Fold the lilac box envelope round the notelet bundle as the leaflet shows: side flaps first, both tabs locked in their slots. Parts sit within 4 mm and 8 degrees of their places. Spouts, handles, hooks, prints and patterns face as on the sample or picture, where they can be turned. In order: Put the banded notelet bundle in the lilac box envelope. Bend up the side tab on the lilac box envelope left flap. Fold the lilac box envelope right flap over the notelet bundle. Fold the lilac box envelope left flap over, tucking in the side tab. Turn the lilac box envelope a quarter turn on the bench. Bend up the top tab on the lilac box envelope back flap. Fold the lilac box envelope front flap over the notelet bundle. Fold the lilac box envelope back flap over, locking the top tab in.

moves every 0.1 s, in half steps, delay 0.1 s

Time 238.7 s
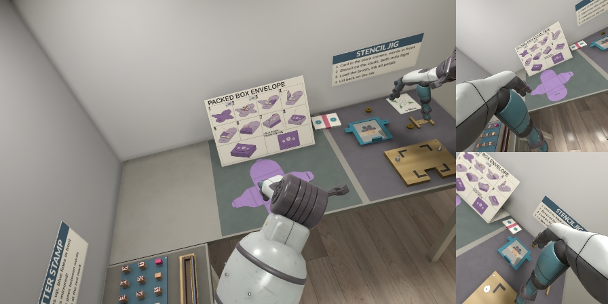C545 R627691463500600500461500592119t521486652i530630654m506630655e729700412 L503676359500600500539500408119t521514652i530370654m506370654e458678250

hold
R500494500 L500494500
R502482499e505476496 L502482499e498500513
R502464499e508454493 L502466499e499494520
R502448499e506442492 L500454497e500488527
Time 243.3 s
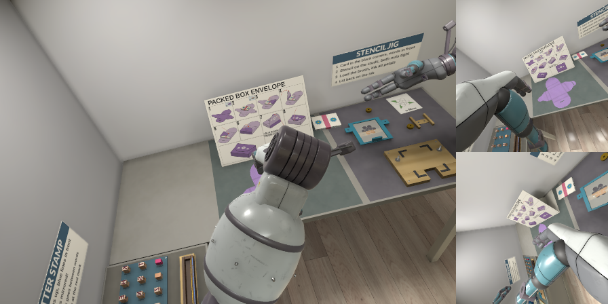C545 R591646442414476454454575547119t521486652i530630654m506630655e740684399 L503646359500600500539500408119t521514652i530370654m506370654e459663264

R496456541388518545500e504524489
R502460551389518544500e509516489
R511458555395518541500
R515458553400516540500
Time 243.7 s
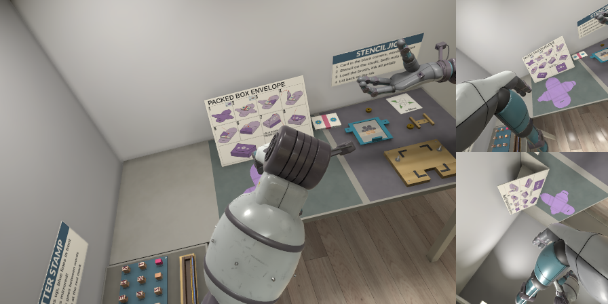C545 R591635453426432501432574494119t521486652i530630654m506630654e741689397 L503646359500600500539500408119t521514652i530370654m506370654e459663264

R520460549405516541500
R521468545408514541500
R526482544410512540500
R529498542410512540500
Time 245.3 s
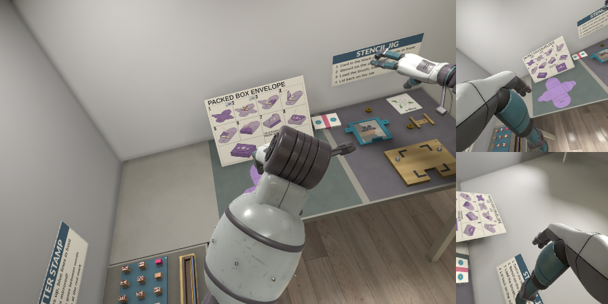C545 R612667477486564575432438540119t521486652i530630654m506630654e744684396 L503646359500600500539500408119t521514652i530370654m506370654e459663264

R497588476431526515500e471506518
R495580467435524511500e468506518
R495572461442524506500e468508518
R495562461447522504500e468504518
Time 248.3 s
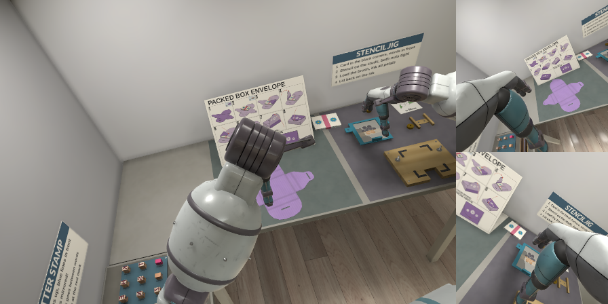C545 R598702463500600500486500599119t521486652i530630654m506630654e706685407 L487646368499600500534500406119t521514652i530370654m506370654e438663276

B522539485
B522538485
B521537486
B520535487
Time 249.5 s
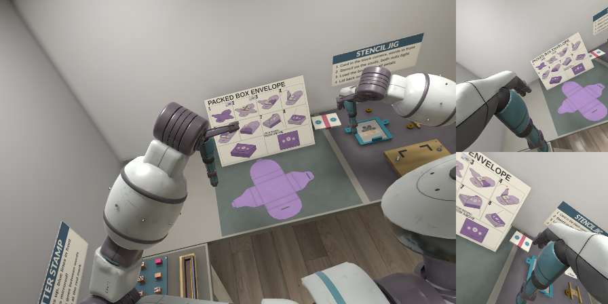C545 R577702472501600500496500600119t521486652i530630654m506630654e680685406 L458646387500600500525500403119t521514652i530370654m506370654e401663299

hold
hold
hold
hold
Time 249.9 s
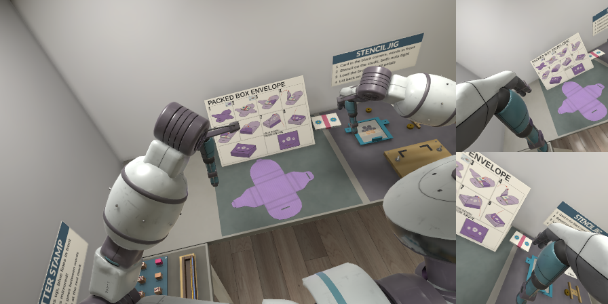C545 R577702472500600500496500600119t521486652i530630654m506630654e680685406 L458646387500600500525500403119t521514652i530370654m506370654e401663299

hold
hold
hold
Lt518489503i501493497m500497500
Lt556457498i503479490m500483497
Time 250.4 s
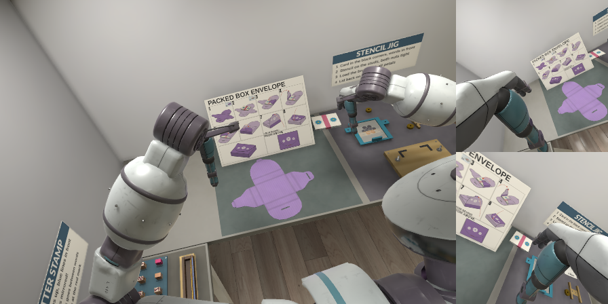C545 R577702472500600500496500600119t521486652i530630654m506630654e680685406 L458646387500600500525500403119t521514652i530370654m506370654e400663299

Lt573420477i506462476m500471493
Lt551396452i506462473m500456482
Lt503401443i504475479m501463479
Lt478436461i502488488m501474480
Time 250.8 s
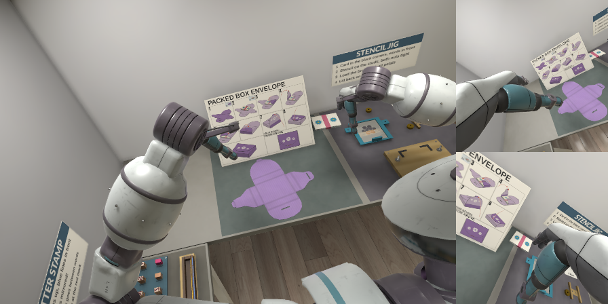C545 R577702472500600500496500600119t521486652i530630654m506630654e680685406 L458646387500600500525500403080t599439632i535338635m506338647e400663299

Lt479471483
Lt488493498i502499499m500502502
Lt492506511i503510508m500557528
Lt486517519i503524517m500618508
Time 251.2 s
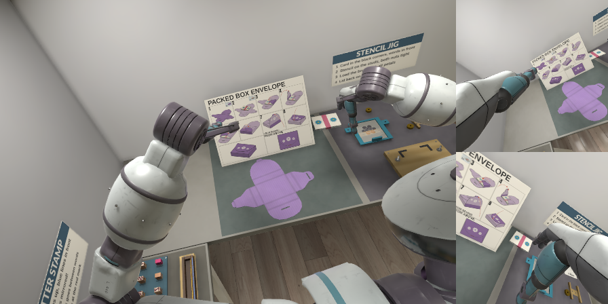C545 R577702472500600500496500600119t521486652i530630654m506630654e680685406 L458646387500600500525500403034t578376594i537330628m507314629e400663299

Lt476523520i503523515m501624450
Lt474518512i502516509m502575426
Lt481512504
Lt492502497i500502500
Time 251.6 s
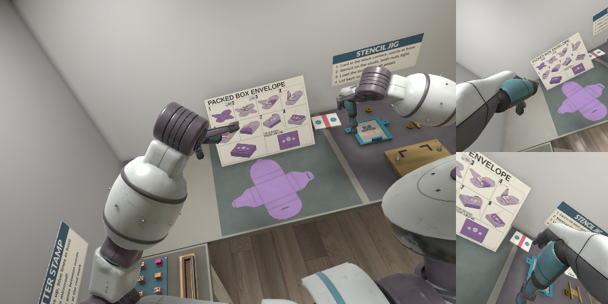C545 R577702472500600500496500600119t521486652i530630654m506630654e680685406 L458646387500600500525500403000t553397616i540360649m508450599e400663299

Lt498503500i500500499m500499495
Lt500501500i500499499
R498502504 L497506503500504500500t500502500e498500489
R498504510 L494516505500508500500t500502500i501497498e496498474
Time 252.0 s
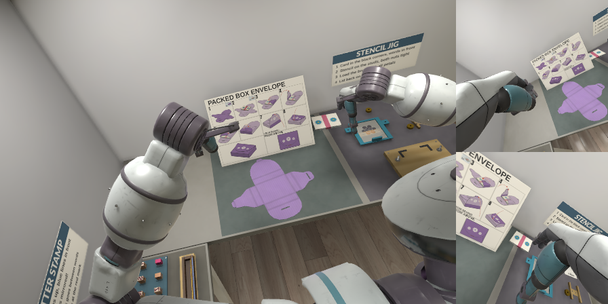C545 R577702472500600500496500600119t521486652i530630654m506630654e680685406 L458646387500600500525500403000t545403617i540367652m508450581e400663299

R495510518 L489530509500514500500t499501500e493500456
R491514526 L483544515500522500500i501496498
R488520537 L479560518500530500500i500496498
R487524546 L474570522502536499500
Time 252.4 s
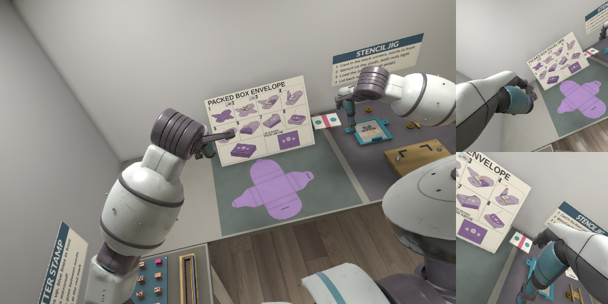C545 R576704475500600500496500600119t521486652i530630654m506630654e678686406 L456651389499600500516500401000t544404617i540369653m508450581e399664292

R487530554 L470574524502538499500
R483532560 L470574524502538499500
R482532561 L473576524500538497500
R483532563e469506514 L474576525502538499500
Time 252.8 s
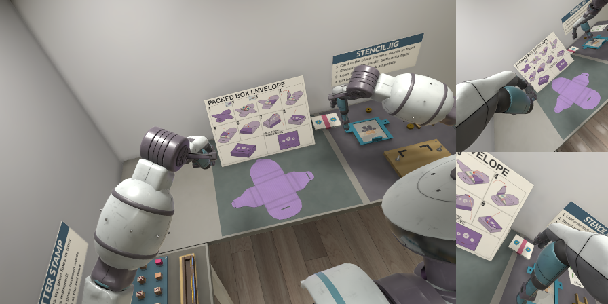C545 R573709485501600499495501600119t521486652i530630654m506630654e673688409 L451665393499600500490500400000t544404617i539369653m508450581e399666281

R485532561e471504512 L471576525502538499500
R485532559e470506511 L473574524500538500500
R485532553e471508509 L473574524500538500500
R488536547 L474576525502538499500
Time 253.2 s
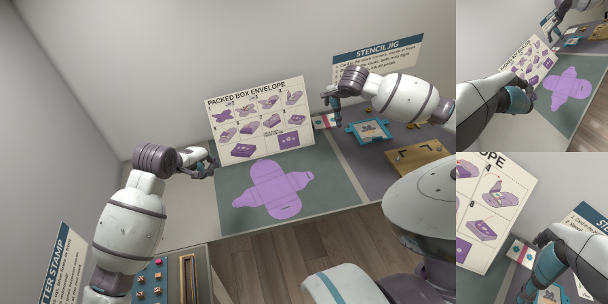C545 R570716498500600499496501600119t521486652i530630654m506630654e666689412 L445681398499600500464500407000t544404617i539369653m508450581e399669276

R492538539 L473576524502538499500
R494538532 L473572524500538500500
R497538524 L473572524500538500500
R499540520 L473574524500536500500
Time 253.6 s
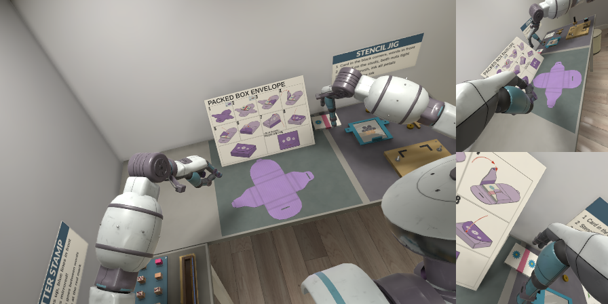C545 R568723506501600499496501600119t521486652i530630654m506630654e661692413 L440696403500600500441500419000t544404617i539369653m508450581e400676279

R500542516 L473576524500536500500e510540539
R499538511 L476574524498538501500e513540545
R499530511 L477566523498534501500
R498522510 L479556518500528500500
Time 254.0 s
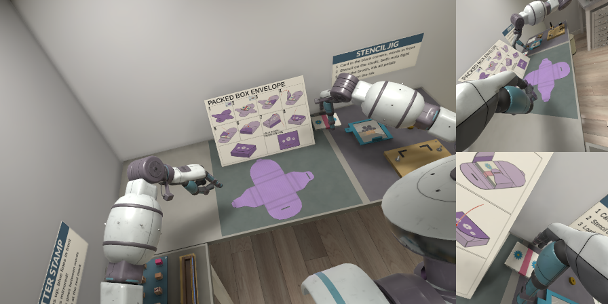C545 R568731510501600499496501600119t521486652i530630654m506630654e659695413 L435711408500600500422501437000t544404617i539369653m508450581e402685287

R500518506 L485540513500520500500
R500510503 L491524508500514503500
R500504500 L495510504500506503500
L498504501
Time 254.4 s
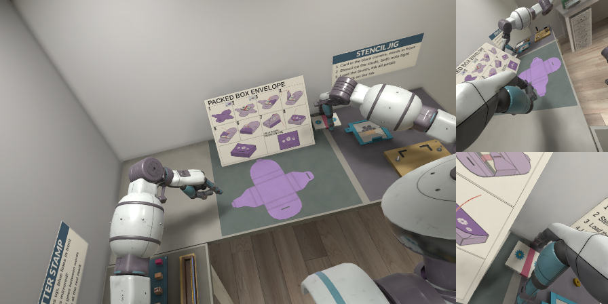C545 R568735511500600500496500600119t521486652i530630654m506630654e658696412 L431720411501600500413501451000t544404617i539369653m508450581e404690293

L500500500500500500500
L500500500
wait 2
R501502502500502500500
R501506504500504500500
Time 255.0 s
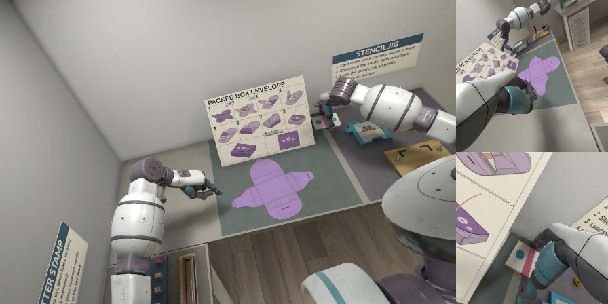C545 R568735511500600500496500600119t521486652i530630654m506630654e658696412 L431720411500600500413500451000t544404617i539369653m508450581e405690294

R501510504500504500500
R500512503
R501512502
R500512500
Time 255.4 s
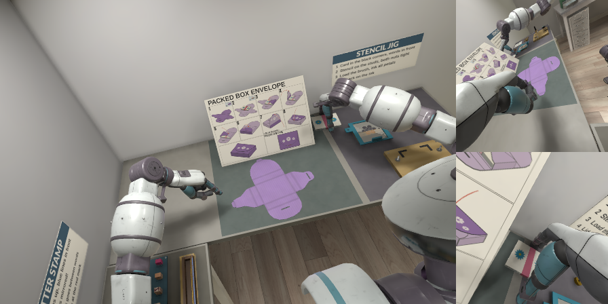C545 R568737512500600500498500600119t521486652i530630654m506630654e657697412 L431720411500600500413500451000t544404617i539369653m508450581e405690294

R500512500
R500512500
R501512502
R500512500
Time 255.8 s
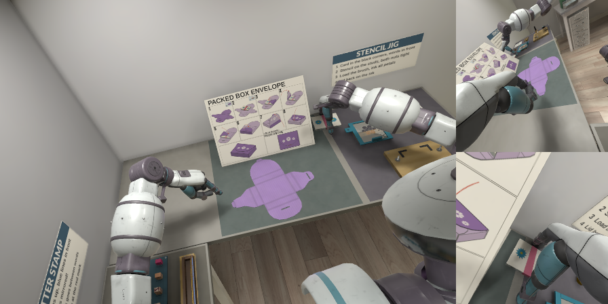C545 R568739512500600500498500600119t521486652i530630654m506630654e657698412 L431720411500600500413500451000t544404617i539369653m508450581e405690294

R500514500e504500499
R500514500
R502512499
R500500500
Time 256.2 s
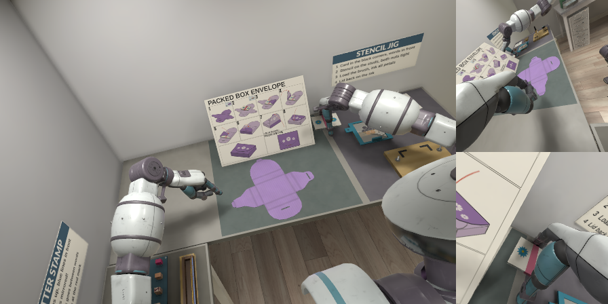C545 R568742512500600500498500600119t521486652i530630654m506630654e657698412 L431720411500600500413500451000t544404617i539369653m508450581e405690294

hold
hold
hold
hold
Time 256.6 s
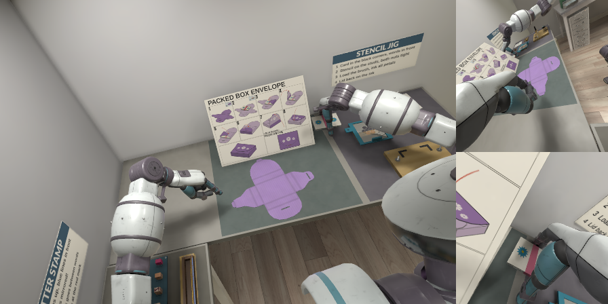C545 R568742512500600500498500600119t521486652i530630654m506630654e657699412 L431720411500600500413500451000t544404617i539369653m508450581e405690294

hold
R500498500t500502501i500498501m500498500
R500498500498502501500t500505501i500495501m500494500
Rt500508501i500492501m500491500
R500498500t500510501i500490500m500490500
Rt500510500i500490500m500489500
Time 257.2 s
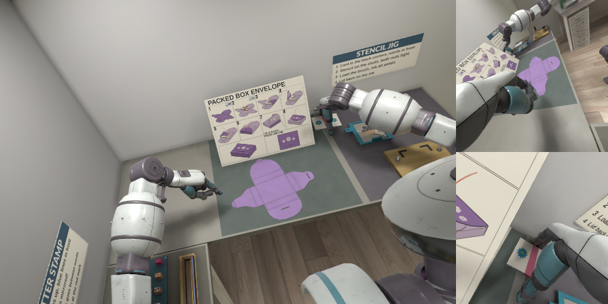C545 R568741512500600499499501600112t522492653i530624655m506625654e657699412 L431720411500600500413500451000t544404617i539369653m508450581e405690294

Rt500511500i500490500m500489500
Rt500511500i500490500m500489500
Rt500511500i500489500m500489500
R500498500t500502500i500499500m500499500
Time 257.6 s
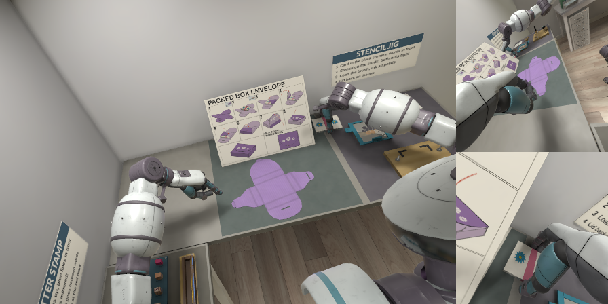C545 R568741512500600499499501600086t522505653i530611655m506611654e657698412 L431720411500600500413500451000t544404617i539369653m508450581e405690294

Rt500506500i500499500
Rt500510501i500497501m500500499
Rm500498500
Rt500510500i500493500m500495500
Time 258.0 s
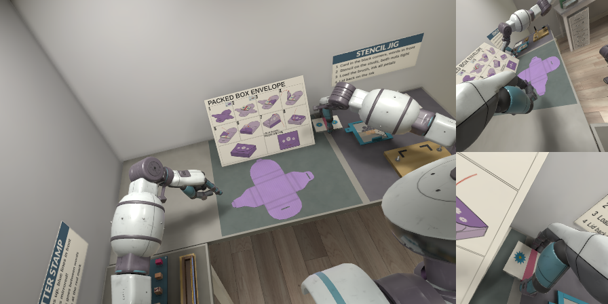C545 R568741512500600499499501600083t522507653i530610655m506611654e657698412 L431720411500600500413500451000t544404617i539369653m508450581e405690294

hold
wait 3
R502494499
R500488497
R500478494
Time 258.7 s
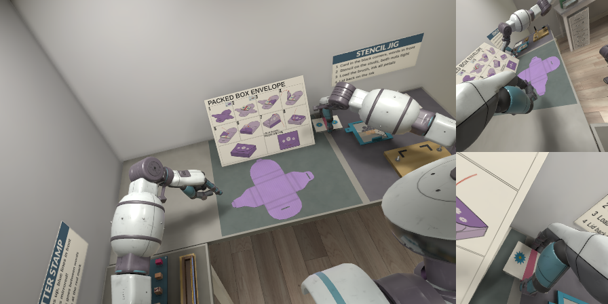C545 R568741512500600499499501600082t522507653i530609655m506610654e657698412 L431720411500600500413500451000t544404617i539369653m508450581e405690294

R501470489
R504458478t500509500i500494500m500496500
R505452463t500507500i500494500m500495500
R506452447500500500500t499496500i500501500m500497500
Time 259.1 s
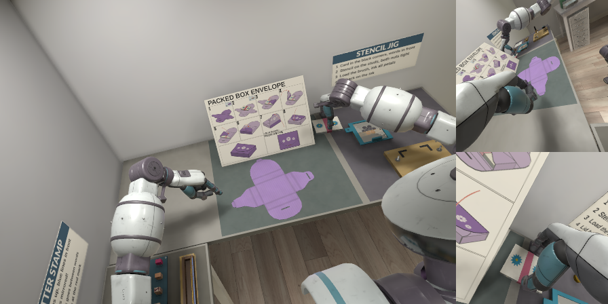C545 R568735509500600500499500600068t522516653i530603655m506606654e659697412 L431720411500600500413500451000t544404617i539369653m508450581e405690294

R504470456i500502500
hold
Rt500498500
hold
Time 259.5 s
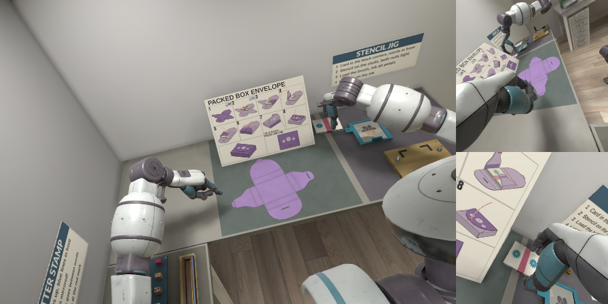C545 R569728502500600500499500600069t521513653i530603655m506603654e664696410 L431720411500600500413500451000t544404617i539369653m508450581e405690294

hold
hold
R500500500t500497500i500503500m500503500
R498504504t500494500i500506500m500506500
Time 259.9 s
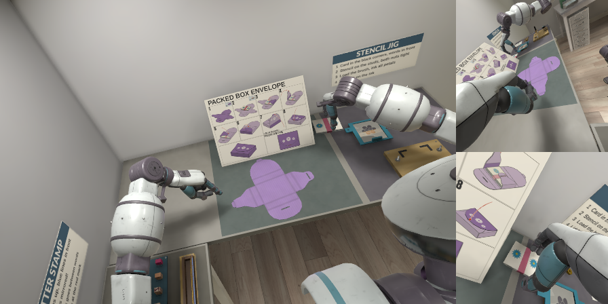C545 R569729502500600500499500600070t521513653i530603655m506603654e663696411 L431720411500600500413500451000t544404617i539369653m508450581e405690294

R499508508t500491500i500509500m500509500
R498512513t500489500i500510500m500510500
R496516514t501489500i500511500m500511500
R496518517t501492500m500508500
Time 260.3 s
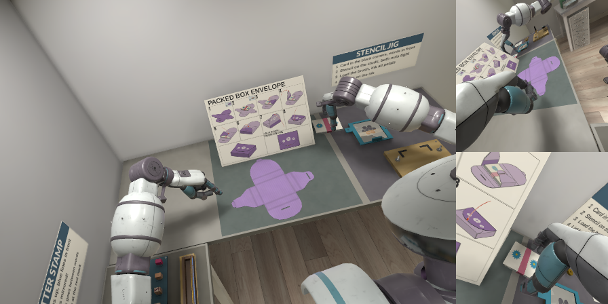C545 R569730503500600500499500600088t521504654i530612655m506612654e662696411 L431720411500600500413500451000t544404617i539369653m508450581e405690294

R496520520
R496518520t500498500
R496516517
R496512514
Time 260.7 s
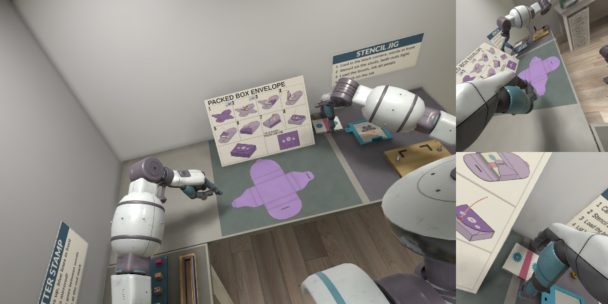C545 R568734507500600499499501600103t522496653i530620655m506620654e660697411 L431720411500600500413500451000t544404617i539369653m508450581e405690294

R498508510
R500506506
R500502503502498499500
hold
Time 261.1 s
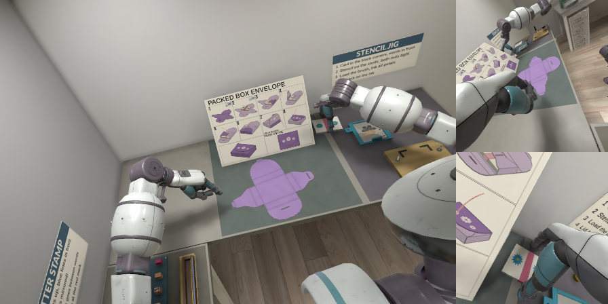C545 R568735509500600500499500600104t521495653i530620655m506620654e658698412 L431720411500600500413500451000t544404617i539369653m508450581e405690294

hold
hold
R500502500t500501500i500499500m500498500
R502506499t500499500i500501500m500499500
R502510499t500508501i500495501m500497500
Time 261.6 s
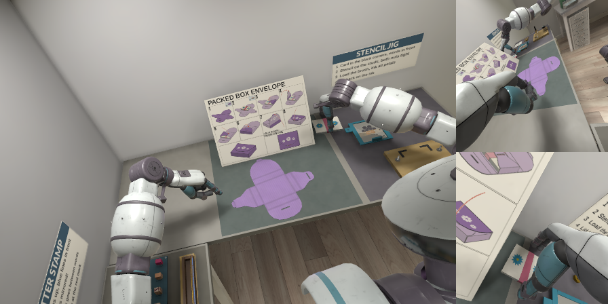C545 R568736509500600500498500600103t521496653i530619655m506620654e658698412 L431720411500600500413500451000t544404617i539369653m508450581e405690294

R502512499t500502500i500498500m500498500
R499512498t500504501i500497500m500498500
R499512498t500513501i500492501m500494500
R500514500t500499499i500501499m500501500
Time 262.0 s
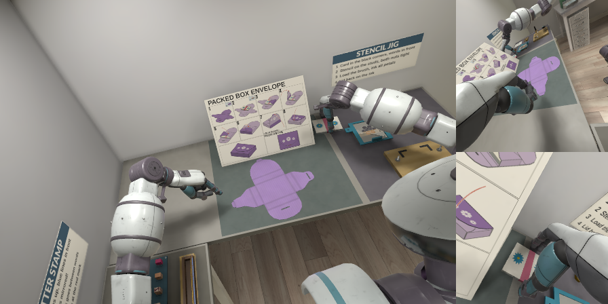C545 R568738509500600500498500600097t521499654i530616655m506617654e658699411 L431720411500600500413500451000t544404617i539369653m508450581e405690294

R500514500t500503500i500498500m500498500
R500514500t500492499i500505499m500503500
R500512500
R500512500t500496499
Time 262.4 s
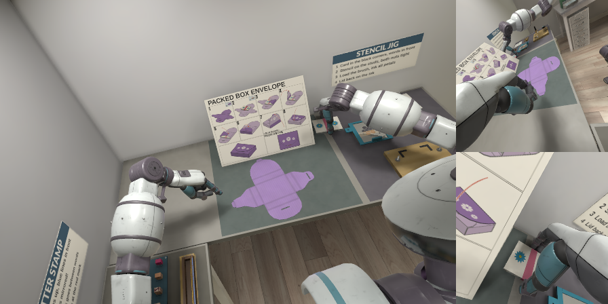C545 R568740509500600500498500600092t521503654i530615655m506615654e658700411 L431720411500600500413500451000t544404617i539369653m508450581e405690294

R500512500
R500500500
hold
hold
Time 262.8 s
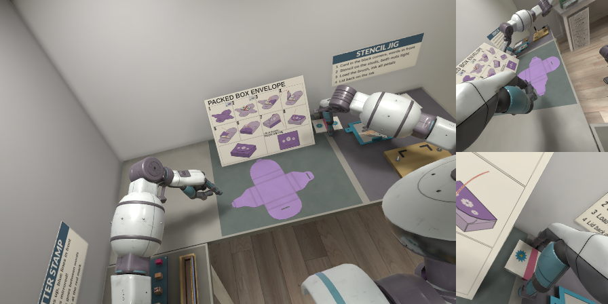C545 R568742509500600501498499600098t521499653i530617655m506617654e658701410 L431720411500600500413500451000t544404617i539369653m508450581e405690294

hold
hold
hold
R500500500498502501500t500501500i500499500m500499500
Rt500505500i500496500m500495500
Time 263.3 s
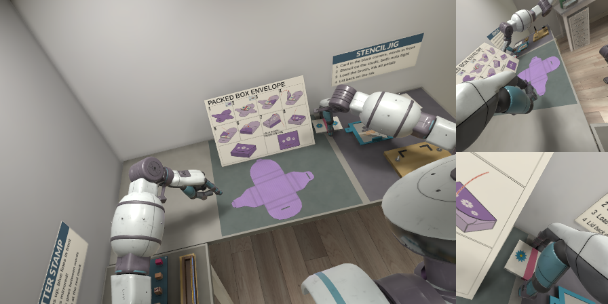C545 R568741509500600500498500600098t521499653i530617655m506617654e658701410 L431720411500600500413500451000t544404617i539369653m508450581e405690294

Rt500508500i500492500m500492500
Rt500510500i500490500m500489500
Rt500502500i500499500m500499500
Rt500504500i500499500m500501500
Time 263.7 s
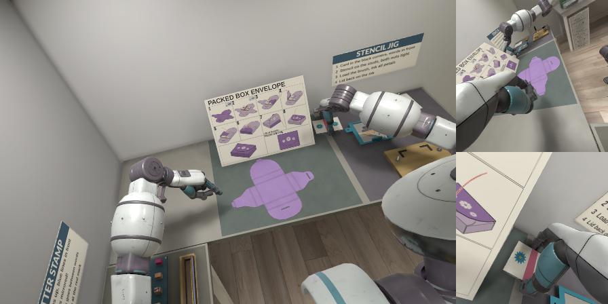C545 R568741509500600500499500600084t522505653i530609655m506610654e658701410 L431720411500600500413500451000t544404617i539369653m508450581e405690294

Rt500509500i500497500m500499500
Rt500512500i500493500m500496500
hold
Rt501512500i500491500m500493500
hold
R500498500
R500494500t500513500
R500486500
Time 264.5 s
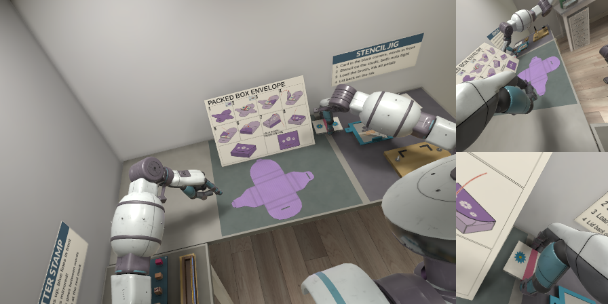C545 R568741509500600500499500600082t522507653i530609654m506610655e658701410 L431720411500600500413500451000t544404617i539369653m508450581e405690294

R500476500
R502464493
R503454482
R505450463
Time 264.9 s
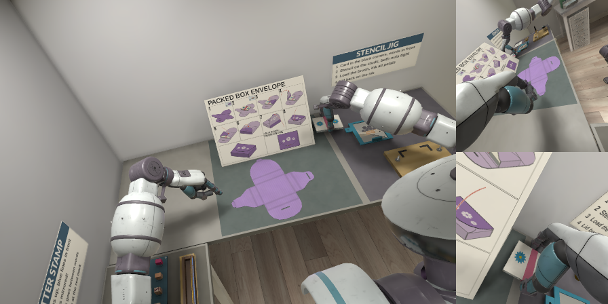C545 R568736508500600500499500600082t522507653i530609654m506610655e658699411 L431720411500600500413500451000t544404617i539369653m508450581e405690294

R505452445
R505460427e540490488
R503468412e542494484
R498478401e539500481
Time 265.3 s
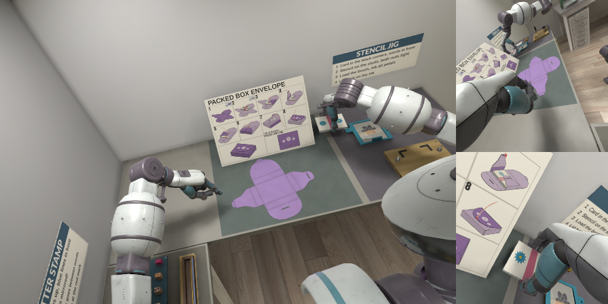C545 R569727496500600500499500600082t522507653i530609654m506610655e664697410 L431720411500600500413500451000t544404617i539369653m508450581e405690294

R494488393e534508481
R485496396e524510485
R471500400497496500500e506512492
R450500413497494500500e486512502
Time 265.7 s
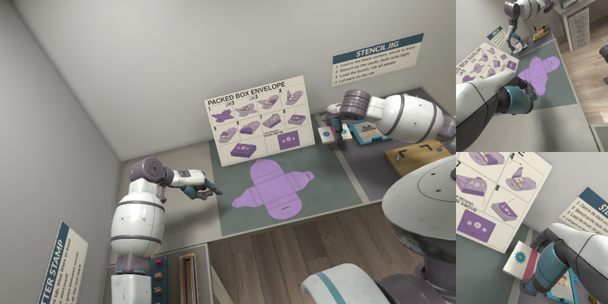C545 R567725476499600501499499600082t522507653i530609654m506610655e671698406 L431720411500600500413500451000t544404617i539369653m508450581e405690294

R431502425497492500500
R413502435499490498500
R403504441499488498500
R400504444500486500500e426514522
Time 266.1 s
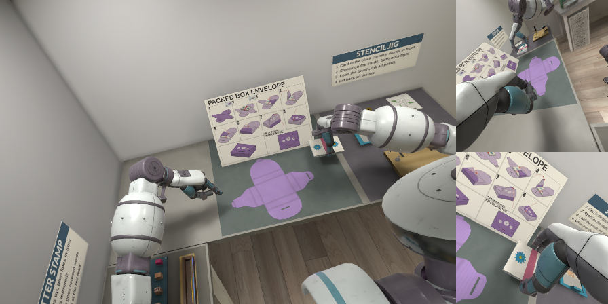C545 R553725461500600500492500600082t522507653i530609654m506610655e665702407 L431720411500600500413500451000t544404617i539369653m508450581e405690294

R401504446498486501500e425510521
R401504446498486501500e421510519
R401506446498488501500e418512516
R401504446500488500500e416512513
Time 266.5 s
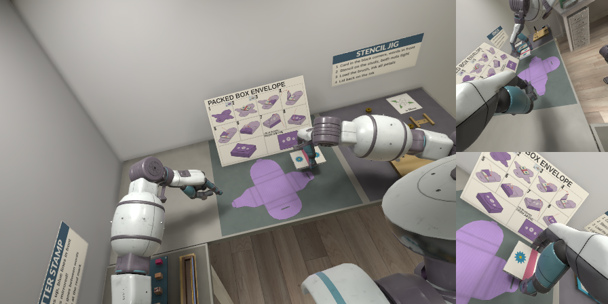C545 R533726450499600500483500599082t522507653i530609654m506610655e650704411 L431720411500600500413500451000t544404617i539369653m508450581e405690294

R401502446500488500500e414510512
R404506446500488500500e416508507
R411512450500488500500e423510504
R423518458501490502500e435512499
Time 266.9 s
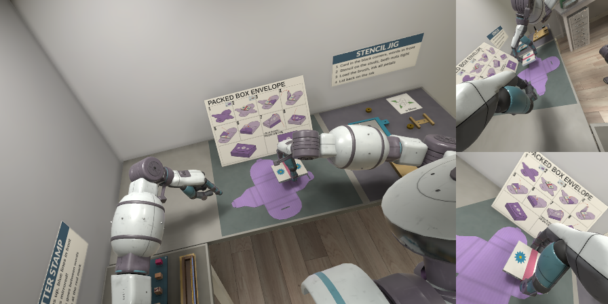C545 R513728439500600499475501597082t522507653i530609654m506610655e632706414 L431720411500600500413500451000t544404617i539369653m508450581e405690294

R438528466e448516495
R456534475
R470536481498498501500
R481532487
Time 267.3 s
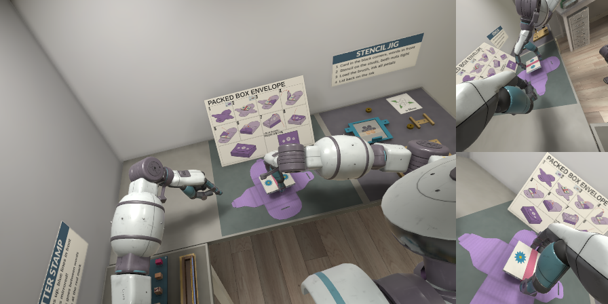C545 R501733433500600500472500596082t522507653i530609654m506610655e621709413 L431720411500600500413500451000t544404617i539369653m508450581e405690294

R489522494
R495512497
R496504498
hold
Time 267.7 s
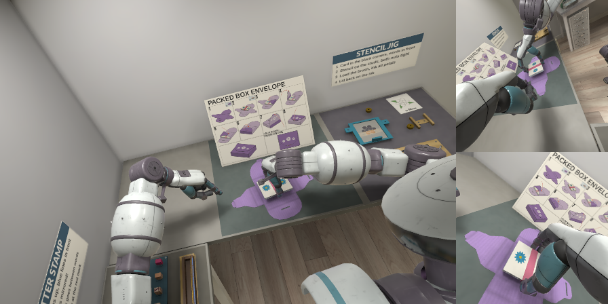C545 R499737432499600499471500596082t522507653i530609654m506610655e619712412 L431720411500600500413500451000t544404617i539369653m508450581e405690294

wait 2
R501498502
R498498504
R498502504
R497506503
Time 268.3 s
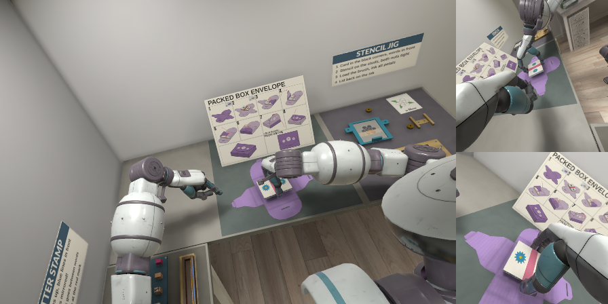C545 R499737432499600499471500596082t522507653i530609654m506610655e619712412 L431720411500600500413500451000t544404617i539369653m508450581e405690294

R500508500
R500508500
R500510500
R500510500
